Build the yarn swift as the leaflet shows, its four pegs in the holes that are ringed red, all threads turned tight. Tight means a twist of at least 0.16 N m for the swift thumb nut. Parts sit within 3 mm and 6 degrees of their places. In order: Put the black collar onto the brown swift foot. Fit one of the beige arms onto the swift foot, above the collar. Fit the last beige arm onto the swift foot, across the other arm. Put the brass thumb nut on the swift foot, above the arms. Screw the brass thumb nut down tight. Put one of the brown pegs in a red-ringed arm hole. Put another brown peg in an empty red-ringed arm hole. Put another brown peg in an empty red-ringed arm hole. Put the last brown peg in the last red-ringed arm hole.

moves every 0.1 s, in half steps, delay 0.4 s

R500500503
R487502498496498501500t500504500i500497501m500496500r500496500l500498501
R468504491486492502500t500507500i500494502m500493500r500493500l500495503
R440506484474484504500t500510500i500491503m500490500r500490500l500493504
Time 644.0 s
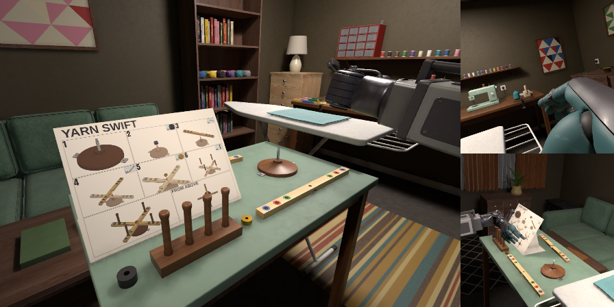C521 R597527428524546586592462495093t515490622i521603619m504605623r487605619l472601598e575520364

R412510473463476506500t500510500i500490503m500489500r500490500l500493503
R397516463456468504500t500511500i500489502m500489500r500489500l501493503
R394518455454462503500t500505500i500499500m500500499r500495500
R397518453455458500500t501514500i500493501m500497500r500496500l500495502
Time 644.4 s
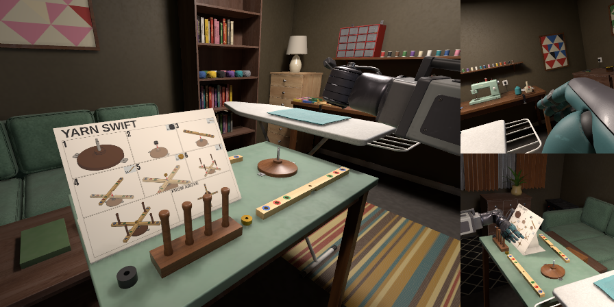C521 R592528426520552583593463501089t515495622i521599620m504600623r488600620l472598600e573519363

R398520451458456497500t500498500i500496500r500500499l500501500
R401520449461454495500t500499500m500494501r500496500l500499500
R403522447463450495500t500499500m500495500r500497500l500498501
R403520447465448494500i500498500m500499500
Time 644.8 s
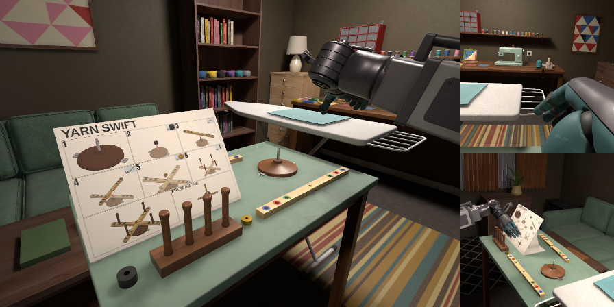C521 R569532417501575566590470533070t515506622i521590622m504592623r488589620l472590604e564510356

R404520446466448492500t501519497i500489500m500495499l500498501
R403522444469446490500t500501500i500500501m500499500
R403522444472446487500i500503500
R403520444477444486500
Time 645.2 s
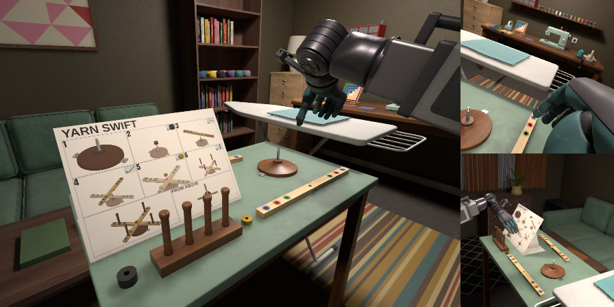C521 R550536406488589543574479564063t515508622i521585623m504586623r488586619l472589604e557505349

R403520444480444486500m500501500
R403522442482444486500
R403524442484442485500
R406526442488442484500
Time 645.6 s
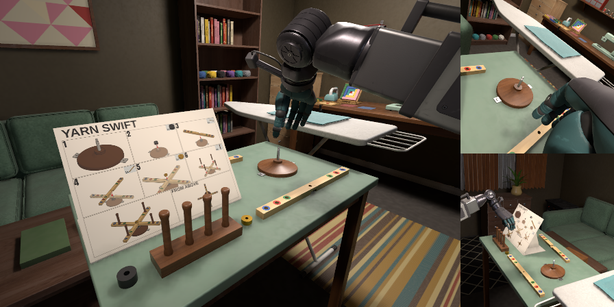C521 R527542392485598514539493592057t515512622i521584623m504584623r488586620l472587605e548502345

R407526440492442485500
R407528440495440486500
R410532441498440486500
R414536440502442487500
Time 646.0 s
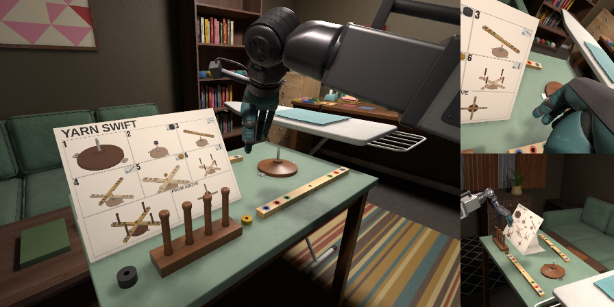C521 R506546378495600498498502600060t515510622i521585623m504585623r488586620l472587605e536502341

R416540438506442489500
R420544440509442489500
R423548443510442491500
R427552445513442491500
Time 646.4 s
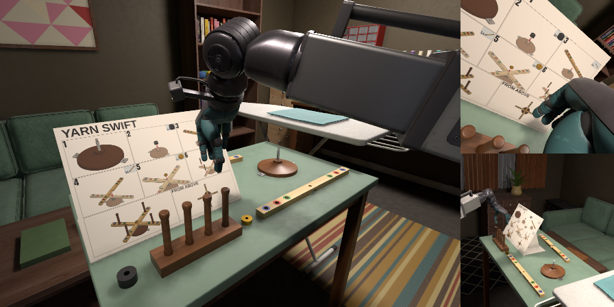C521 R487553365508600496457507590060t515510622i521585623m504585623r488586620l472587605e523505335

R431556446516442494500
R436562452517442495500
R440566457518442500500
R446570463520442501500
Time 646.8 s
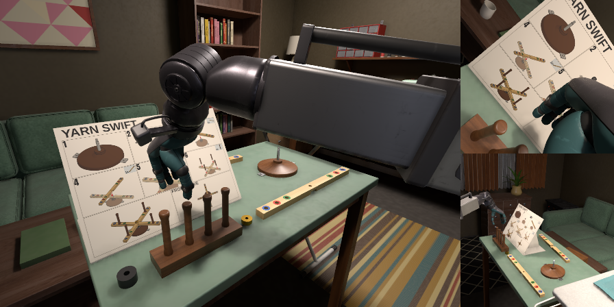C521 R470562352516598509424507565060t515510622i521585623m504585623r488586620l472587605e511512327

R452574467521444503500
R462566478517454504500
R475552487512466505500
R486532496508480503500
